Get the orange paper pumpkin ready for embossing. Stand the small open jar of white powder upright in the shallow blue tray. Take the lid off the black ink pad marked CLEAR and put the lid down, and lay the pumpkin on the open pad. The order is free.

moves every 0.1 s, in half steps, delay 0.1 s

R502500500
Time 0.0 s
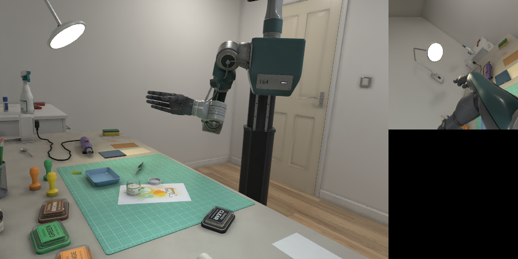C511 R470515481418486445445495583096t515488623i521606624m504606625r487607622l472604602e528550563

hold
Ri501500500r500489501l500498501
Ri502500500m501500500r500458494l502476507
Rm502500500r502436467l506446496
Rm502500500r503447447l507438468
Ri501500500r502475453l504461454
Rr501496475l501488464
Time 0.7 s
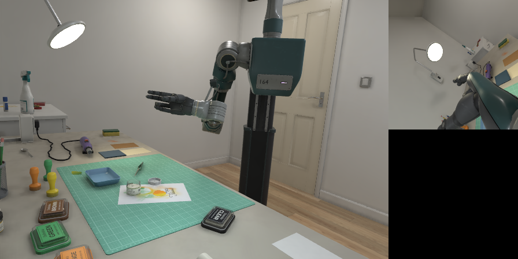C511 R470516481418486445445495583096t515488623i523606624m506606625r489543592l477552599e528550563

Rl500500483
Rr500501497
R502498498l501500496
R501494494502498504500
R501488486503494508500
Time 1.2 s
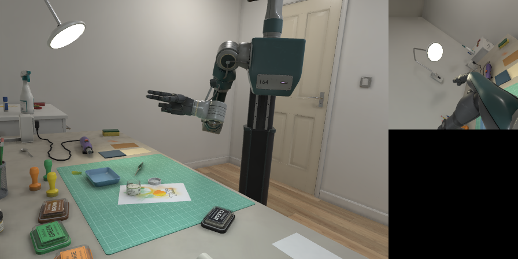C511 R470515481418486445445495583096t515488623i524605624m506606625r490540567l478539561e528550563

R500482476505490514500e488498499
R499474466508486519500e486500497
R502466456510482523500e478498496
R505462446514478529500e468496497
R507460438517474536500e464496497
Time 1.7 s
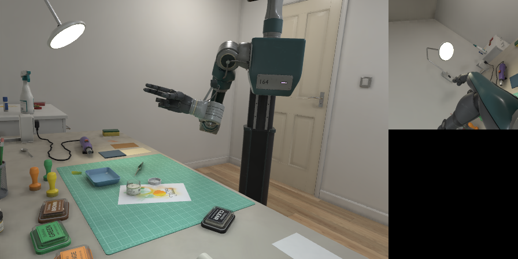C511 R470510474426479436438483577096t515488623i524605624m506606625r490541566l479539559e525550562

R514460431521472540500e460494497
R521460423524468542500e456492494
R527464418530468547500e452488494
R534474413534466549500e448488494
R540486411540466554500e445484491
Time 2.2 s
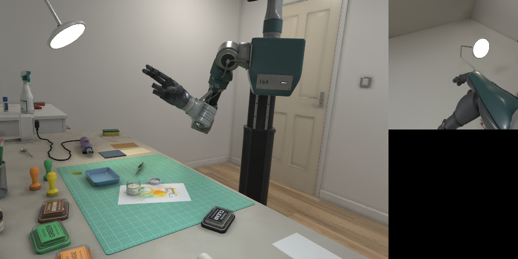C511 R475499455454472416434447553096t515488623i524605624m506606625r490541566l479539559e515549560

R542498411543468556500e443482491
R540514413549470556500e441478489
R533532415553472557500e439476487
R525548422557474557500e437472487
R518564433560476553500e439470487
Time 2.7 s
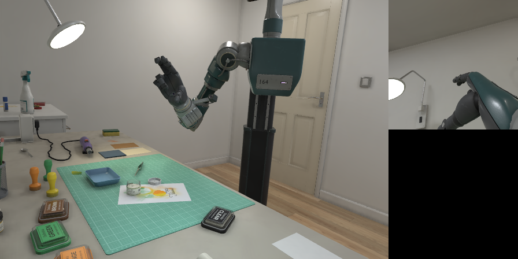C511 R485502432488496401462408509096t515488623i524605624m506606625r490541566l479539559e501545556

R525578448561474541500e447472489
R533584461562472531500e455474488
R532584473562472523500e457474486
R519582486562478521500e455472484
R500584498562488521500e457472484
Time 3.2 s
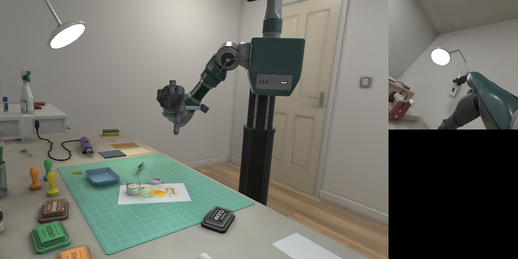C511 R492523419504545411501411455096t515488623i524605624m506606625r490541566l479539559e489539552

R485580509560494521500e459472484
R472572518559500519500e461472485
R462564525557506519500e465472485
R453554532553512519500
R447544536549516518500
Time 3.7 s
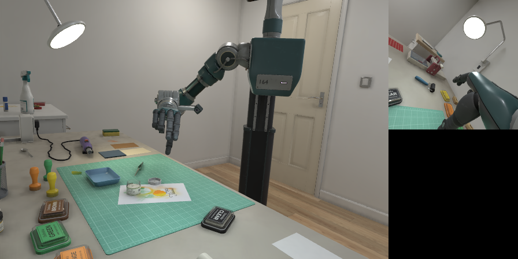C511 R487545422496584446516447417096t515488623i524605624m506606625r490541566l479539559e480533548

R444534539543518518500
R446524540539518515500
R451516538535520515500
R455510536529520515500e485486491
R461504533523518512500e489490493
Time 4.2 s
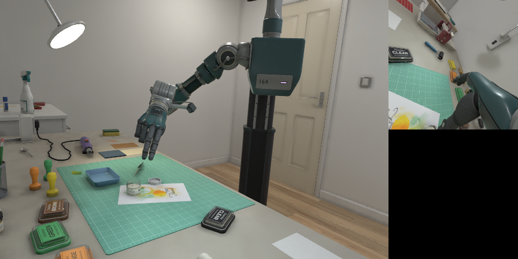C511 R472554433477596482506483402096t515488623i524605624m506606625r490541566l479539559e473527545

R467500529519514510500e490490495
R474498522515512507500
R483498517510508505500
R491498509506506505500
hold
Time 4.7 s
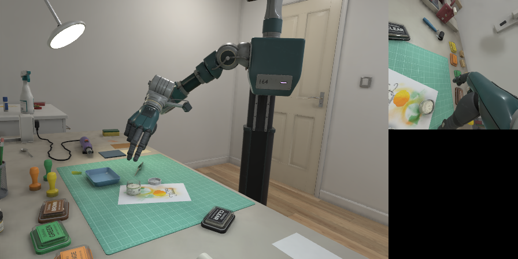C511 R463555440469595501495499400096t515488623i524605624m506606625r490541566l479539559e471525544

hold
hold
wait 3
R506498503
hold
hold
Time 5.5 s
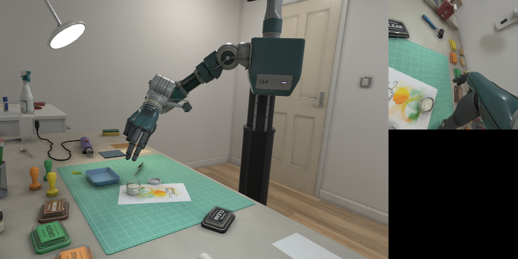C511 R463554440468595502493500400096t515488623i524605624m506606625r490541566l479539559e471524544

hold
R500514502t500503501i500494501m500497500
R498534504500498500500t500508501i500489501m500492500
R495560506t500512501i500486501m500488500
R494574505t500511501i500488500m500488500
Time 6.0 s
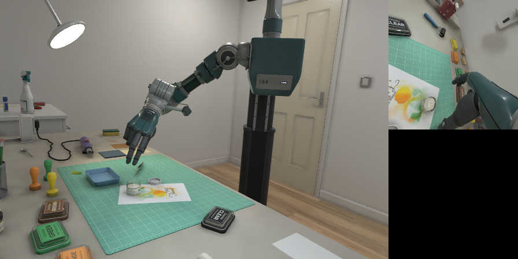C511 R462559441468595502494500400091t515493624i524597626m506601625r490541566l479539559e472525544

R494576505t500511500i500496500m500488500
R495568506498498500500t500505500i500496500m500495500
R498556504t500504500m500496500
R500548504t500503500
R500538502t500511500i500495500m500494500r500500498l500500498
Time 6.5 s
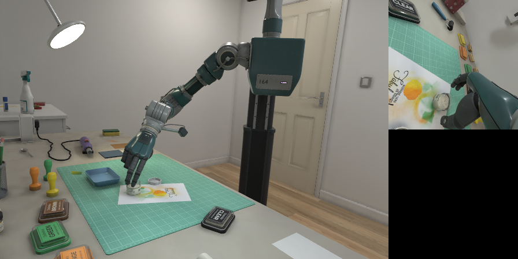C511 R460577441468595501495500400068t515505625i524587626m506589625r490541566l479539559e477530547

R502532502t500501500i500499500m500499500r500499500l500499500
R502518500i500501500l500500501
Rr500500501
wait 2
Rt500502500i500498500m500497500
Rt500504500i500496500m500495500
Ri500496500
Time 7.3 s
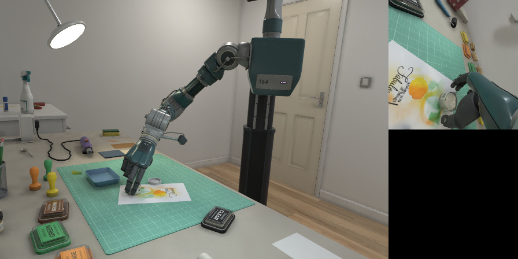C511 R460582441468595501495499400064t515507625i524586626m506586625r490540566l478539560e479533547

Rt500504500i500496500m500495500
Rt500504500i500496500m500495500
Rt500504500i500495500m500495500
Rt500504500i500495500m500495500
Rt500504500i500495500m500495500
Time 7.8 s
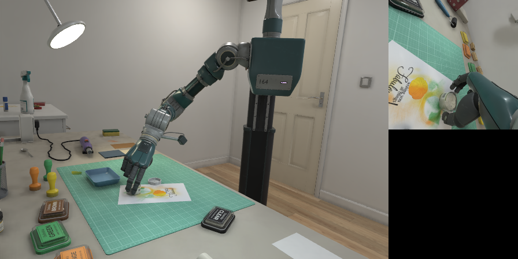C511 R460582441468595501495499400052t515513625i524580626m506579625r490540566l478539560e479533547

Rt500504500i500495500m500495500
Rt500504500i500495500m500495500
Rt500504500i500494500m500495500
Rt500505500i500494500m500495500
Rt499500500i500494500m501500500
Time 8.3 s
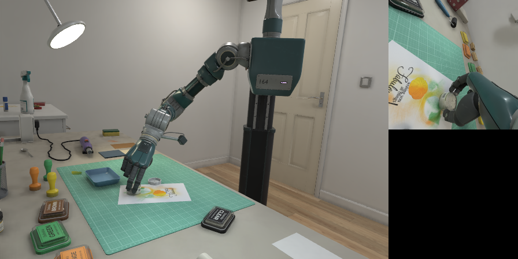C511 R460582441468595501495499400039t515518625i524572626m506572625r490540566l478539560e479533547

Ri500497500
Rt500508499i500497499m500496499r500500499l501500499
Rt502516497i499495498m500493498r500500497l501500497
R502496502t502513498i499496499m499494499
R500478502t501513498i499494499m500493498r500500497
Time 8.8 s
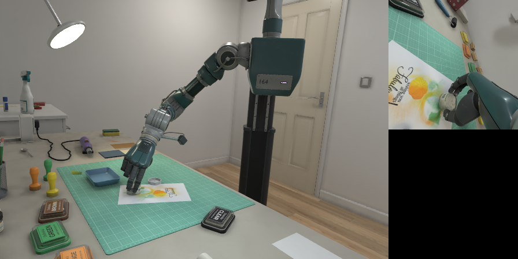C511 R460582441468595501495499400036t515519625i524569625m506570626r490540565l479539559e479533547

R495456506t500513498i499493499r500500497l501500497
R483438515500506502500
R468436527500512502500t500514497i499492498m500492497r500500497
R444456541500524500500r500500497l500500498
R423480556502534500500
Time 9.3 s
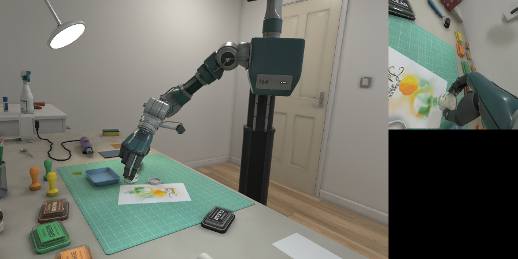C511 R456572444467595502491499400035t515519625i524569626m506570626r490540561l479539555e476528550

R412496565502540502500r500501497l500500498
R412500565502538502500t501516497i499492498m499492498l500501498
R423506560502532502500t501518497i499491498m499491498
R433512550500524502500t501520496m500490497r500501499
R451518538500514502500l500501499
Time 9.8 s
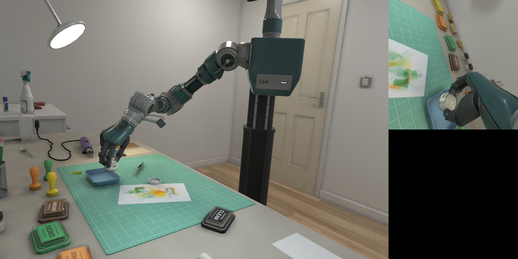C511 R435570459470594512461500408035t515519624i524568625m506569625r490541557l479540552e478527556

R464518527i499490498r499501499
R483512515r499501499l500501499
R495504506
hold
hold
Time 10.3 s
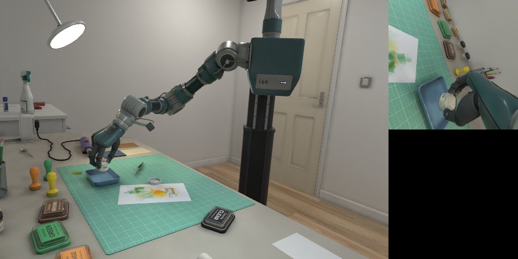C511 R427573465470594514456499410034t515519624i524568626m507569626r490542556l478542551e479527558

R502498500
hold
hold
R504512500
R504526500
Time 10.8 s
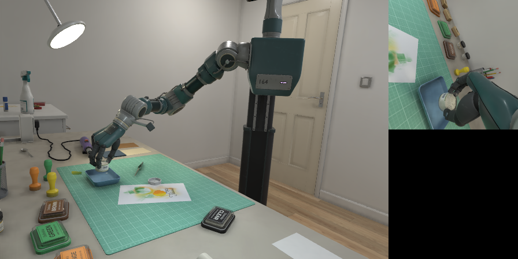C511 R427573465470594514456499410034t515519624i524568626m507569626r490542556l478542551e479527558

R504532500
R504526500
R504522500
R502514500500500502500
R502508500
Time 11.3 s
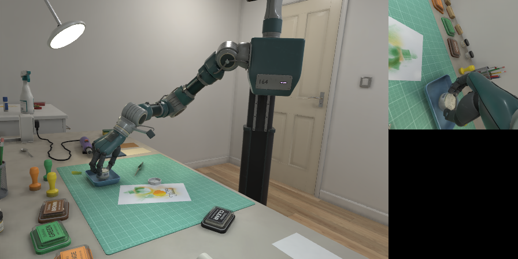C511 R427580465470594514456499410034t515519624i524568626m507569626r490542556l478542551e481530558

hold
hold
hold
Rr500501500
Rt501517497i499493498m499492498r500501501l500500501
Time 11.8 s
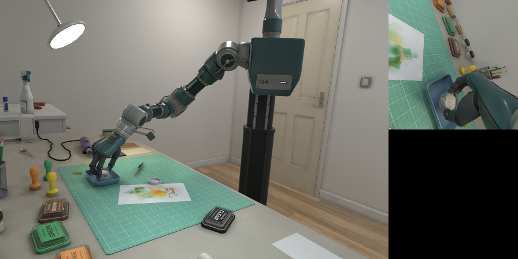C511 R427581465469594514456499410034t515519624i524568626m507569626r490542556l478542551e482530557

Rt501507499i499502499m500501499r500499502
Rt500496500i500511500m500509500r500499505l501498505
Rt500493500i500512500m500511500r500498508l501497507
Rt500491500i500512500m500511500r500499507
Rt500495500i500505500m500505500
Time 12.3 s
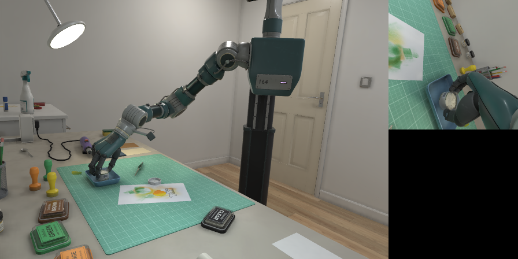C511 R427581465469594514456499410045t515517624i524577626m506577626r490541561l479540555e482530557

Rr500500502l500500502
Ri500499500
Rr500500501
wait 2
R502478500t500497500i500503500m500503500
R504454500t500491500i500509500m500509500
R508428497t500491500i500510500
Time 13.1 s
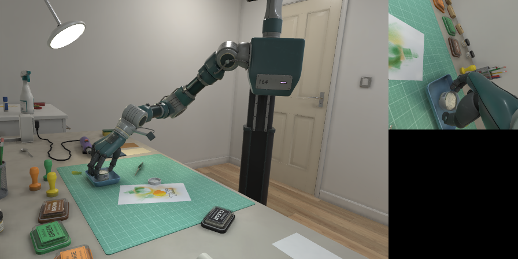C511 R427580465469594514456499410055t515512624i524582625m506582626r490540566l478539560e481530558

R519416490500498500500t500493500i500507500
R536430479500486500500
R553458470502472500500
R570484462502464498500
R578496453500462498500
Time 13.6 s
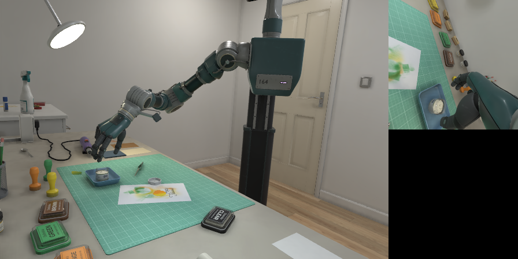C511 R436564460467594511468500405074t515502624i524591626m506591626r490540566l478539560e476524558

R585504449500460498500
R585506449500460498500
R585506451500460498500
R585506451498460498500
R587506451498460498500
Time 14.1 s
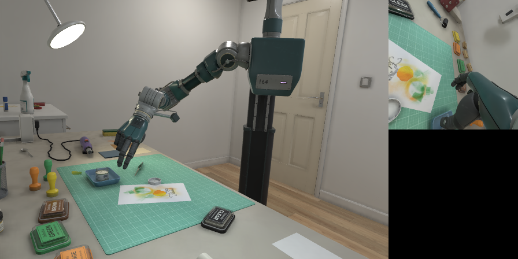C511 R457565447467594500502501400074t515502624i524591626m506591626r490540566l478539560e472522553

R587504451498462498500
R585504451500462498500
R585506451500460498500
R585506451500460500500
R585506451500460498500
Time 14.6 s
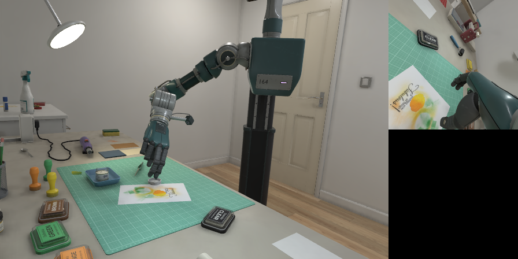C511 R476566435469595490533501406074t515502624i524591626m506591626r490540566l478539560e469521543

R585506449498460498500
R585506451498460498500
R587506451500460498500
R585504451500462498500
R585504451500462498500
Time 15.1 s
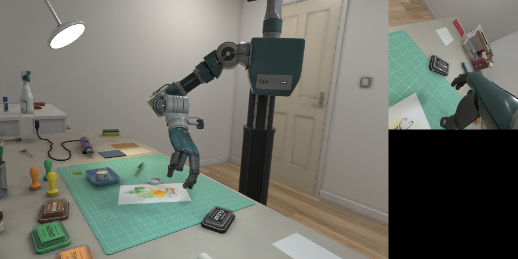C511 R500569421476595479567501425074t515502624i524591626m506591626r490540566l478539560e471527523

R584504453500460498500e530526430
R580504455500462498500
R574504456498464498500
R557504467498472498500
R540502477500482500500
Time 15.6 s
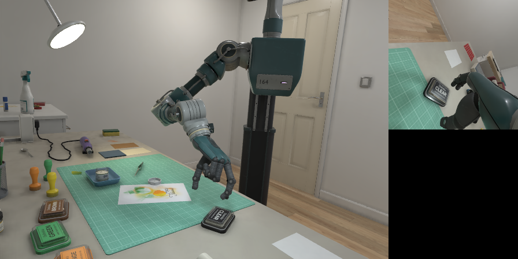C511 R518570410484595473586500449074t515502624i524591626m506591626r490540566l478539560e478532509

R521500490500492500500
hold
hold
R502498502500500500500
R502502502
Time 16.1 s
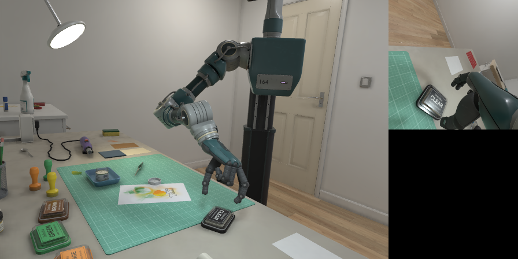C511 R523570406487595472590500456074t515502624i524591626m506591626r490540566l478539560e480533504

R504520504
R503540506
R503552506
R502554504
R504548504
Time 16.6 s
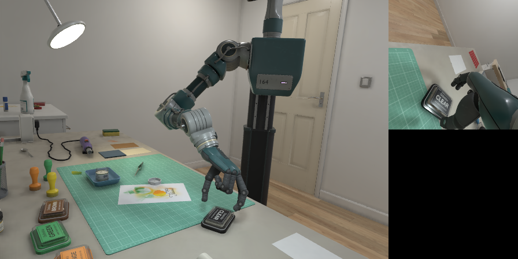C511 R523577407487595472590500456074t515502624i524591626m506591626r490540566l478539560e481535505

R502538504
R502522502
hold
hold
hold
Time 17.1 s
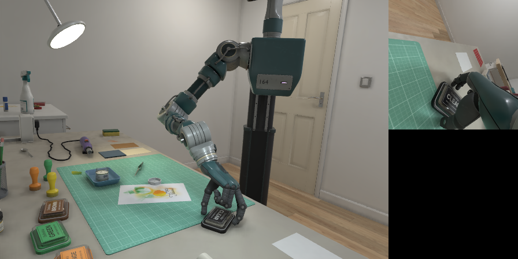C511 R524586407487595472590500456074t515502624i524591626m506591626r490540566l478539560e483537506

R502498502500498500500t500505500i500496500m500495500
hold
Ri500496500m500495500
Rt500504500i500496500m500495500
Rt500504500i500496500m500495500
Rt500504500i500496500m500495500
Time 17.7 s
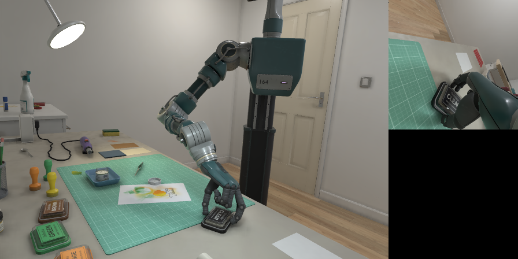C511 R524585407487595472590500457063t515507624i524586626m506584626r490540566l478539560e483536506

Rt500499500i500501500m500495500
Rt501507500i499497500m500496499
Rt501508500m500498499r500500499l501501499
Rt501511500i500496500m500497499r500500498l501501498
Ri500495500m500495499r500500497
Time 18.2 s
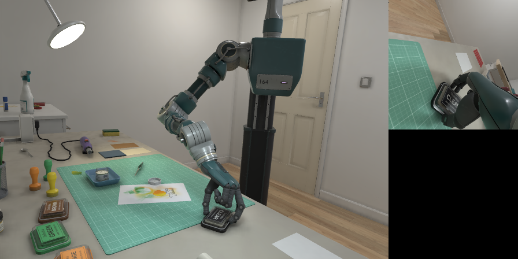C511 R523585407487595472590500457059t515509624i523585626m506581625r490540565l479539559e483536506

Rt501510500m500494499l500500498
Rt501511499i500494500m500493499r500500498l500500498
R502496500t501513499i500493500m500493499
R502486500t501514499m500492499r500501498
R502476500t501516498i499492499m499491498l500500499
R502468502t501518498i499494499m499489498
R502464502t501519497i499493499m499488497
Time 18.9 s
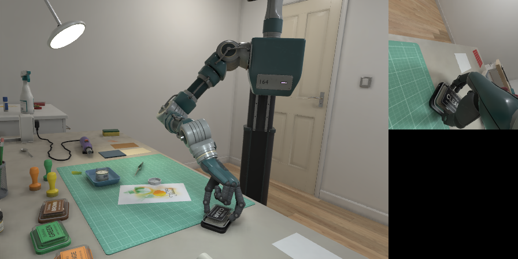C511 R524583407487595472590500457055t515511624i524581626m507581625r490541561l479540556e483536506

R502466502
R502474502t500521497i500491499m500487497r500500499l500501499
hold
Rt500523497m500486497
Rt500524496i499490499m500485497r500500499
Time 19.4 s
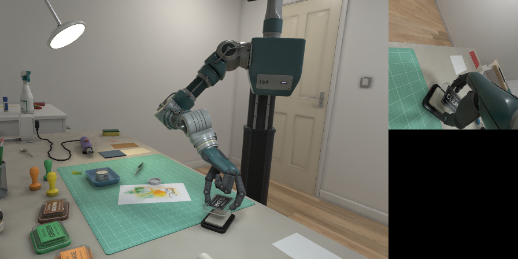C511 R523576407487595472590500457055t515511624i524581625m506581625r490541560l478540555e481534505

Rt501526496l501500499
R494498501500504500500
R476498504500510500500t501528495i499489499m500484496r500501499
R451496508502518498500
R427496512504526496500t501530495i499487499m500483496r500501499l500500499
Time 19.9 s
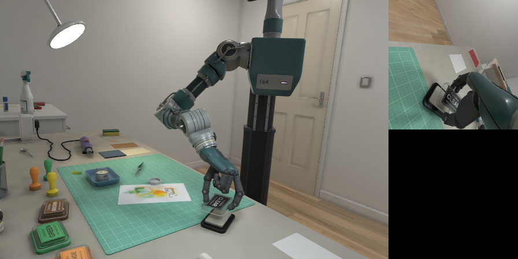C511 R521576407486595473589500454054t515511624i523581625m506580625r490541559l479541554e480534506

R413496513506532495500t502531494m499482496
R405496512506534495500t502532493i499487498m499482495r500500499
R415504513506532497500t502534493i499486498m499481495
R435520510506524499500
R461534507504514500500t502536492i499485498m500480494r500501499l500501499e505508510
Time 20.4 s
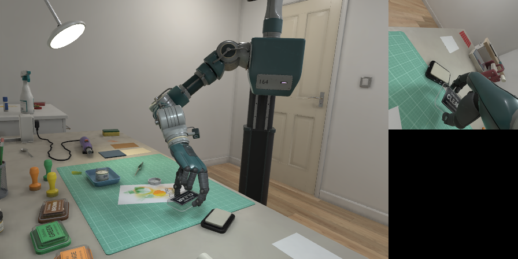C511 R498577411484597482572499431054t515511624i523581625m506580626r490542558l478541553e474529515

R486540503t503537491
R500538502
R502528502t503539490i499483498m499479494r499500499
R502518502
Rt503541489i498482497m499477493l500500499
